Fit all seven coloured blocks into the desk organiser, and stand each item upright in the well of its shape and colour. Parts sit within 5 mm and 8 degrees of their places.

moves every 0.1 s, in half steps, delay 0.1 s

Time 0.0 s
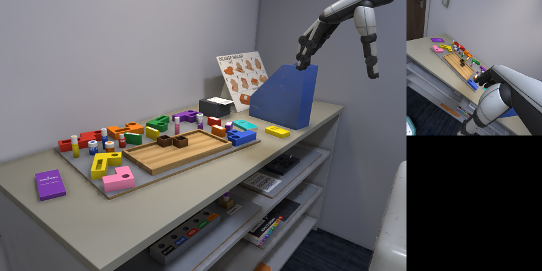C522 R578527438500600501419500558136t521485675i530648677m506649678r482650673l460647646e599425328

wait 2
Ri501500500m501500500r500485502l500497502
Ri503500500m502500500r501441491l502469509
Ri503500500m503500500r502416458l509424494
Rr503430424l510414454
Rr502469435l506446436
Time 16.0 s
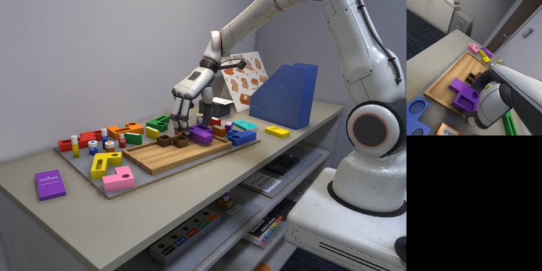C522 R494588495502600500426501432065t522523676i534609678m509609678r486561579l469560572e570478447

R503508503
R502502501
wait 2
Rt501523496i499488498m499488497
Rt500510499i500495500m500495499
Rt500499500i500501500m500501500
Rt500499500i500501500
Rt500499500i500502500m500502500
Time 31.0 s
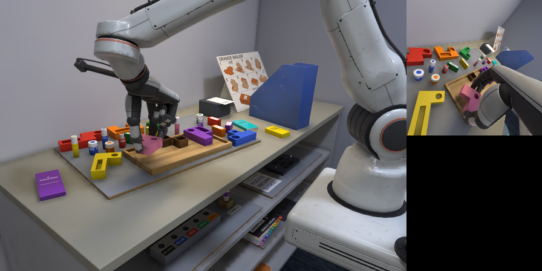C522 R464579444498600499533501594065t521523676i534609678m509609678r486560580l469559572e555476410

R527498546500464500500
R527498546502464501500
R527496546503464500500
R528496544502464501500
R527498546502464501500
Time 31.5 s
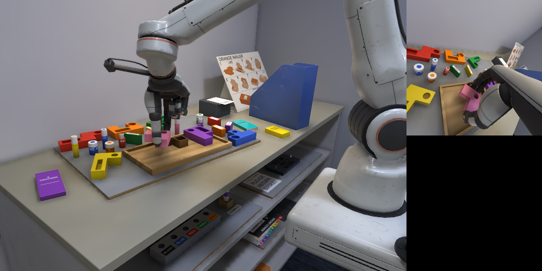C522 R471579456499600499499501600065t522523676i534609678m509609678r486561579l469559572e569470412

R528498547502464501500
R527496546502464501500
R528496544502464501500
R527496546502464501500
R527498546500464503500
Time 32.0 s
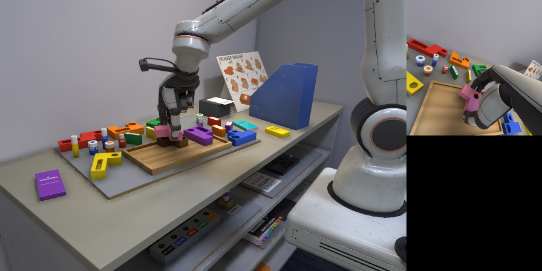C522 R478579468500600499465501594065t522523676i534609678m509609678r486561579l469559572e582466414

R525498545500464503500
R525500542502468501500
R522502536502472501500
R518504528502478501500
R510506519502488501500
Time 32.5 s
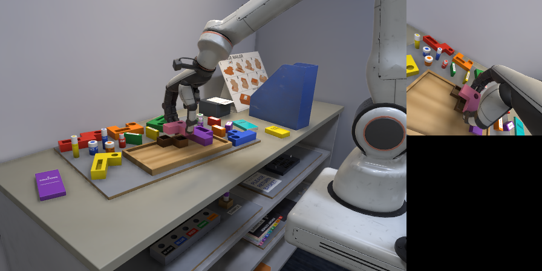C522 R484580479499600500437500578065t522523676i534609678m509609678r486561579l469559572e588465414

R505508507500496500500
hold
R502500501
hold
hold
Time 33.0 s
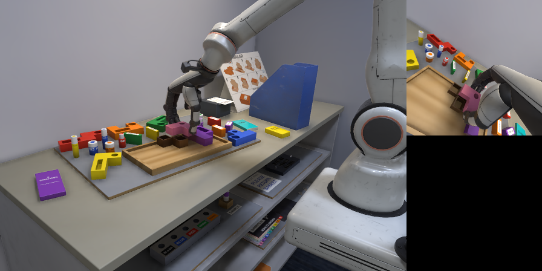C522 R485581482499600500432500574065t522523676i534609678m509609678r486561579l469559572e588465415

hold
hold
hold
R501500498
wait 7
R503502503499498502500
R503504503
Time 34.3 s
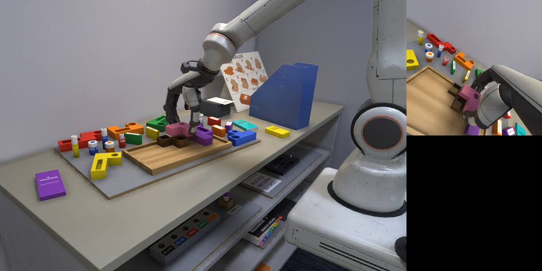C522 R485582482499600500433500574065t522523676i534609678m509609678r486561579l469559572e588465415

R503508503
R501508498
R501510498
R501510498
R500512500
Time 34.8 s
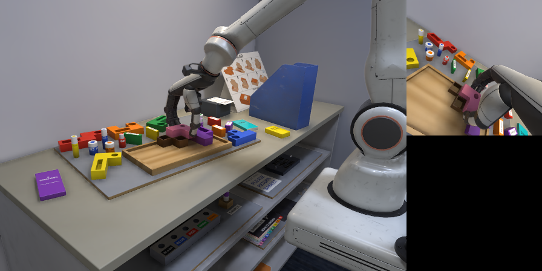C522 R485584482498600499432500573065t522523676i534609678m509609678r486561579l469559572e587466416

R500512500
R500510500
R501510498
R501510498t501527495i499486498
R501510498
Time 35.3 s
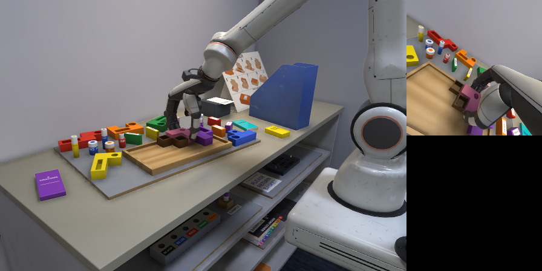C522 R485587482499600499432500573065t522523676i534609678m509609678r486561579l469559572e585466417

R500508500
hold
hold
hold
Rt500517498i499492499m499492498
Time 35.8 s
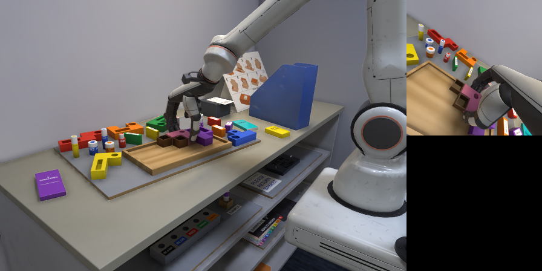C522 R485588482498600500432499573064t522523676i534608678m509608678r486561579l469559572e584466418

Rt500503500i500499500m500499500
Rt500499500i500501500m500501500
Rt500499500i500502500m500502500
Rt500499500i500502500m500503500
R503502500t500498500i500503500
Rt500496500i500505500m500507501r500498503l501498503
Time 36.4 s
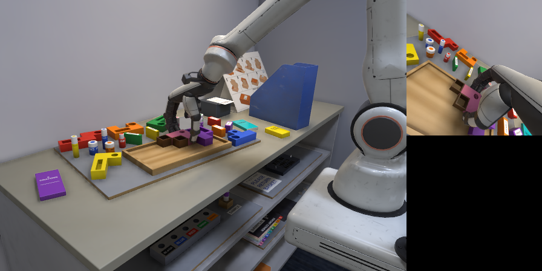C522 R485589482498600500432499573069t522520677i534611678m509610677r486561579l469559572e584466418

Rm500507501r500499505l500498505
Rt499499500m500508501r500496507l501497509
Rm500507501r500498508
R501496498m500501500r500500505l501500504
R501484498m500498500r500501505l501500502
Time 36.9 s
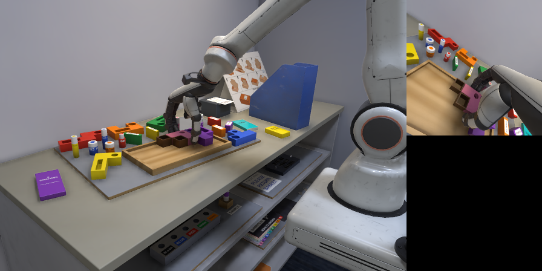C522 R485589482499600499432500573079t521517677i534615678m509618678r486557587l469556580e584466418

R498472499m500497500r500500503l501500503
R492458494500496500500r500500503l500500502
R481458482500490500500r500499502l500500502
R465474468500480500500
R451492456500472500500
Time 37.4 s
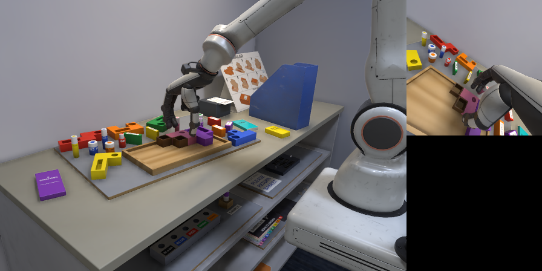C522 R483581480499600499429499571078t521517677i534615678m509616678r486558593l469556584e587465415

R440498447500466500500
R435498443499462502500
R434498442499462502500
R434498442499462502500
R435498440499464502500
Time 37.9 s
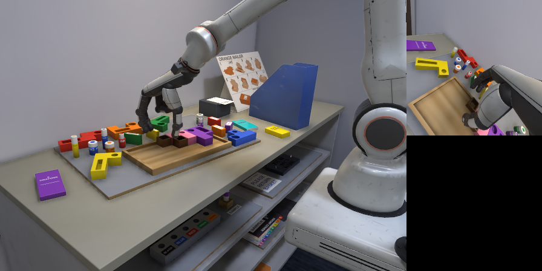C522 R467580467500600500411500546077t521517677i534615678m509616678r486557594l469556584e581467417

R437498442497464503500
R435498440497464503500
R434498442497464503500
R435498440497462503500
R438500443497464503500
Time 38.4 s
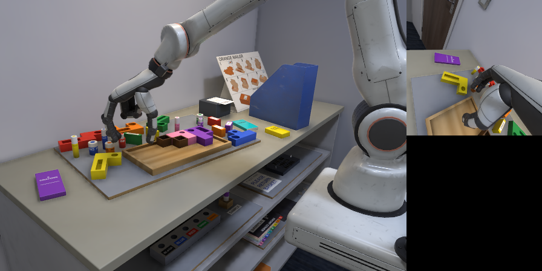C522 R449580450500600500401500513077t521517677i534615678m509616678r486557594l469556584e570470420

R438502443497466503500
R445514451499470502500
R460536464499476502500
R477550478497486503500
R491542489497494503500
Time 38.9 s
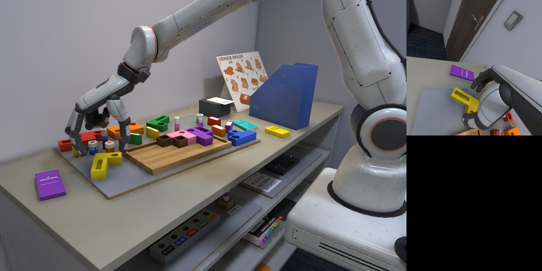C522 R434584437501600501402501483077t521517677i534615678m509616678r486557594l469556584e556477422

R500526497
R502512501
hold
hold
R503498500
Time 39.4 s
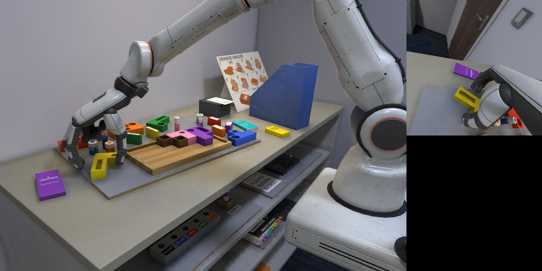C522 R432591435500600500402500480077t521517677i534615678m509616678r486557594l469556584e552479423

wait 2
R504498501t500502500i499498500m500498500
Rt500507500i499493500m500493500
Rt500512500i500488500m500488500
Rt500511500i500488500m500488500
R503500500t500510500i500495500m500495500
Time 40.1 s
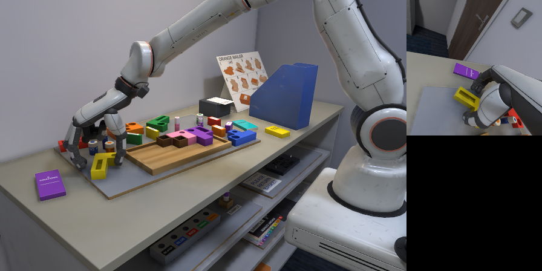C522 R433591435499600500402499480064t521523677i533609678m509609678r486557594l469556584e552479423

Rt500503500i500496500m500495500
Rt500503500m500497500
hold
Rt500507499i500495499m500496499r500501497l501500498
Rt500501500i500499500m500500499r500500501l501500500
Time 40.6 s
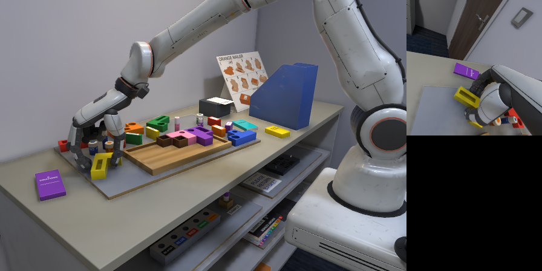C522 R433591435499600500402499480047t521532677i534600678m509600678r486557594l469556584e552479423

Rm500501500r500500501
hold
Ri500501500
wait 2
Rt500506500i500495500m500495500
hold
Ri500495500m500495500
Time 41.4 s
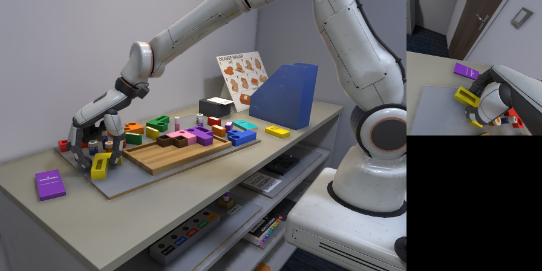C522 R433591435499600500402499480040t521536677i534597678m509598678r486557594l470556584e552479423

Rt500505500i500495500m500495500
Rt500504500i500495500m500495500
Rt500499500i500499500m500499500
Rt501510497i499496498m500497498r500500498l500500499
Rt502520494i499492497m499493496r500500496l500500496
Rt503527492i498488497m499489496r500500496l501500496
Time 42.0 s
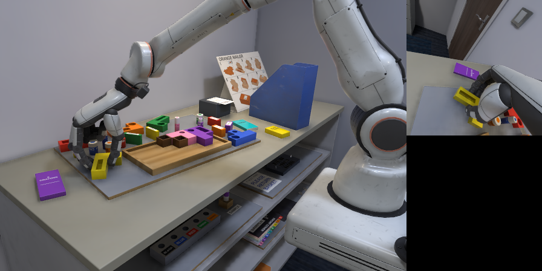C522 R433591435499600500402499480031t521540676i534592678m509593678r486557593l470556584e552479423

Rt502525492i498488497r500500496l501501496
Ri498487497m500488496r500500496l501501496
Rr500500496
Rt502524493r500501496l500501497
Rr499501496l500501497
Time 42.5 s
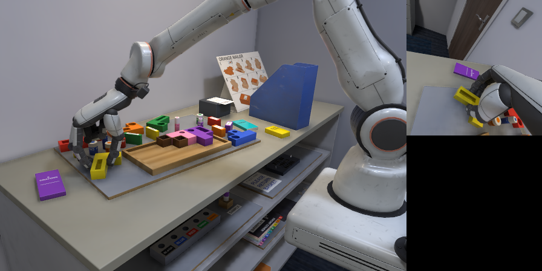C522 R433591435499600500402499480029t521542676i533592678m509593678r486557586l470557577e552479423

hold
Rr499501496l500501497
hold
hold
R504496501r500502499l500501499
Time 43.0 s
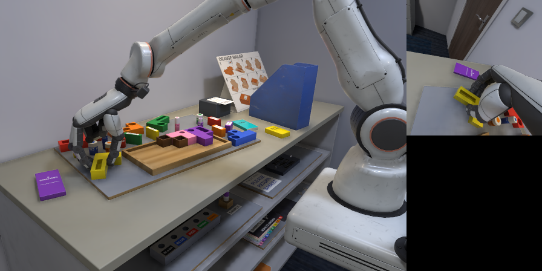C522 R433591435499600500402499480029t521542676i533592678m509593677r486558581l469559573e552479423

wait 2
Rr500502499
R502496501
R502488501
R504476501
R512460505500494500500
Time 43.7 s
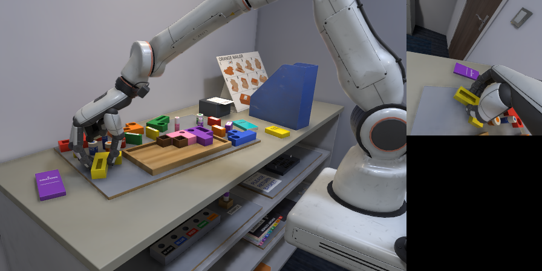C522 R433590436499600500402499480029t521542676i533592678m509593677r486561579l469560572e553479422

R519452511500488500500
R535464521499480502500
R547482529499472502500
R555494533500466500500
R557498535500464500500
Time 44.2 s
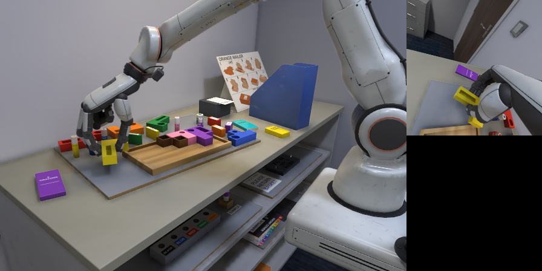C522 R440582439498600500406498466029t521542676i533592678m509593677r486561579l469560572e558476424

R558498533498466499500
R557498535498466499500
R551502530498470499500
R542506525498476499500
R528510516500484497500
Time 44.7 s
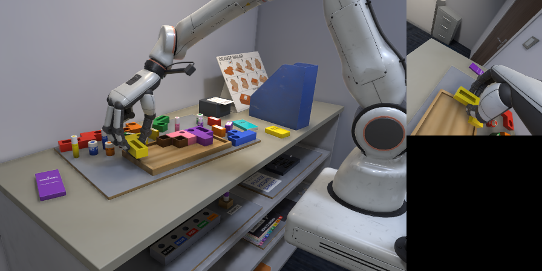C522 R454582448497600500421498439029t521542676i533592678m509592677r486561579l469560572e561475429

R516510509500490497500
R506506502
R503502500
hold
hold
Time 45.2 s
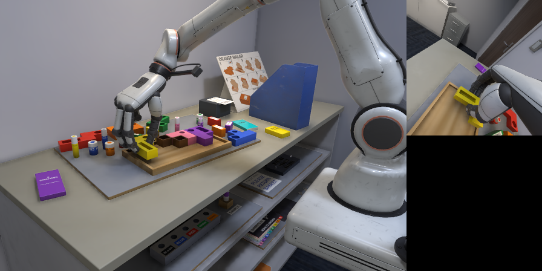C522 R458585451498600499426498432029t521542676i533592678m509592677r486561579l469560572e560476431

hold
R502498501
R502498501498500499500
R499498502497500497500
R499502502
R502508501
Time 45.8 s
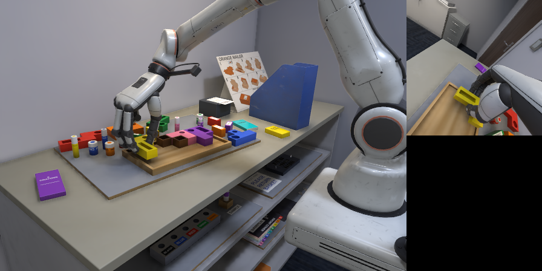C522 R457585451500600498426499432029t521542676i533592678m509592677r486561579l469560572e559477432

R503508500
R503508500
R500508500
R498508499
R497508500
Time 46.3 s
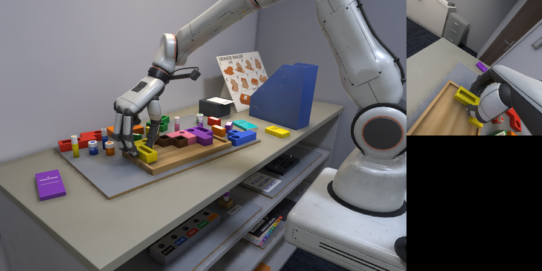C522 R457588451500600498426499433029t521542676i533592678m509592677r486561579l469560572e558478433

R499506502
hold
hold
R503498500
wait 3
Rt501515497i499492498m499493498
Rt500502500i500499500m500499500
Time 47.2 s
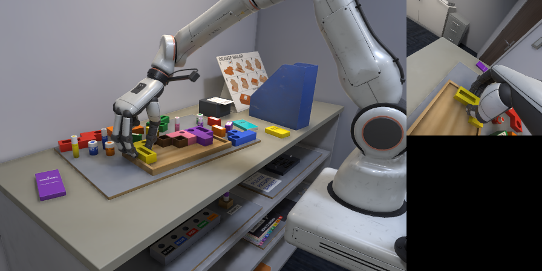C522 R457589451500600498426498432029t521542676i534592678m509592677r486561579l469560572e557478433

Rt500499500i500501500m500501500
Rt500499499i500502500m500502500
Rt500499499i500503500m500503500
Rt500499500i500503500m500503500
Rt500494500i500506500m500507500r500498503l501498503
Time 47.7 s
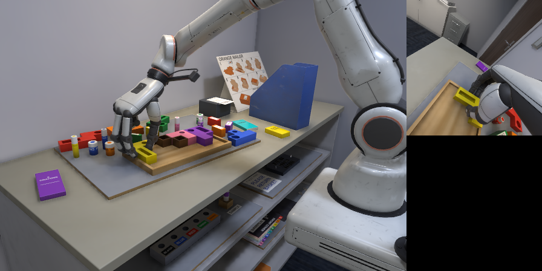C522 R457589451500600498426499432035t521539676i534595678m509594677r486561579l469560572e557478433

Rm500508500r500496505l500498504
Rm500507500r500497509l501497508
Rm500501500r500499506l500499505
R500496500m500498500r500500504l500500504
R500492500r500500503l500500502
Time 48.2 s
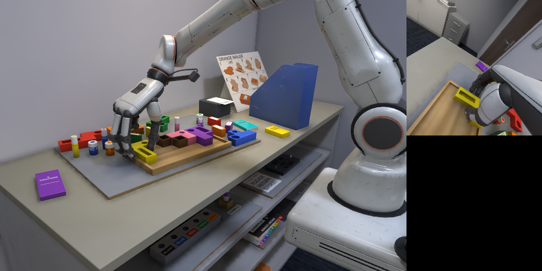C522 R457589451500600498426499432047t521533676i534600678m509602677r486558588l469557580e557478433

R503488500r500500503l501500502
R503484500r500500503l501500502
R503484500r500500503l501500502
hold
Rl500499501
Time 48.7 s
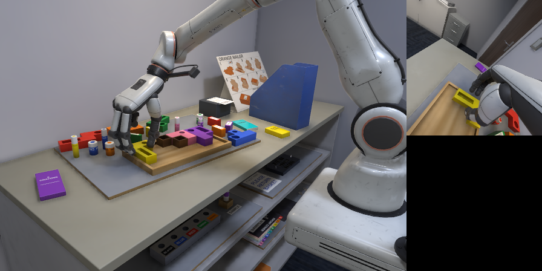C522 R457586451500600498426499432046t521533676i534600678m509601677r486557593l470557583e558478432

Rl500499501
hold
R500494500t500495501i500505500m500505501
R496486502t500489501i500511500m500510501
R485470506503502503500t500484500i500515500m500515500
R466448513506504505500t501483500i500517500m500517500
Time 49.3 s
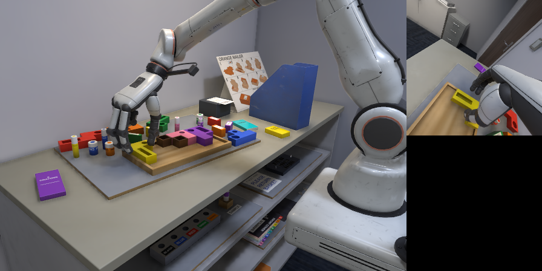C522 R456584451500600498426499433061t521526677i534608678m509608678r486557593l469556584e558478432

R445434522508506506500t501482500i500517500m500517500
R427444528511508509500t500482500i500517500m500517500
R416464531512508510500t500486500i500513500m500514500
R413482532514508512500
R413494532515508513500
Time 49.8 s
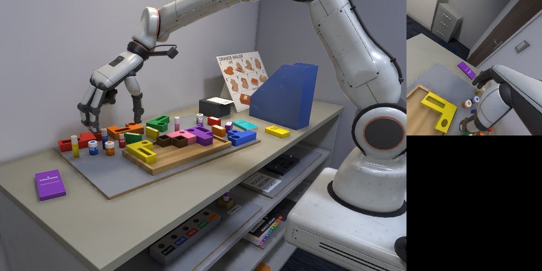C522 R437571458493600507422499437113t521499677i534633678m509634678r486557593l469556584e554480433

R413500532515508513500
R413508532515508513500
R413524532517508511500
R422542528514508512500
R438562521512506510500
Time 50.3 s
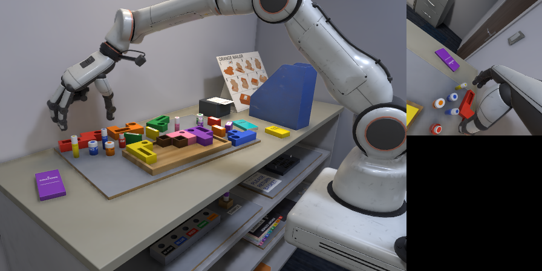C522 R413574467487597521418501443116t521498677i534635678m509636678r486557593l469556584e541491436

R460564516509504508500
R481546507
R495522503
R502510501502500504500
hold
